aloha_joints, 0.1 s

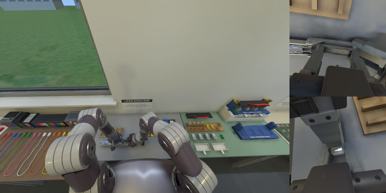R joints -34 59 49 68 -58 -45 3, 339 158 19, 2 73 -68, 100 -1 2, 33. L joints 10 19 81 72 40 12 -50, 336 207 42, 1 -13 -99, -2 -99 13, 62. Torso joints 796. Base. Camera 24 -1 895, 71 -2 -70, -3 -100 0
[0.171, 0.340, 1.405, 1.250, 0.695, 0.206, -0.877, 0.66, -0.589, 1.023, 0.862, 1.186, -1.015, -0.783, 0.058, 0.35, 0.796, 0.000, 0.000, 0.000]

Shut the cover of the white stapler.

[0.176, 0.319, 1.391, 1.281, 0.682, 0.210, -0.869, 0.75, -0.591, 1.026, 0.860, 1.184, -1.017, -0.780, 0.060, 0.00, 0.796, 0.000, 0.000, 0.000]
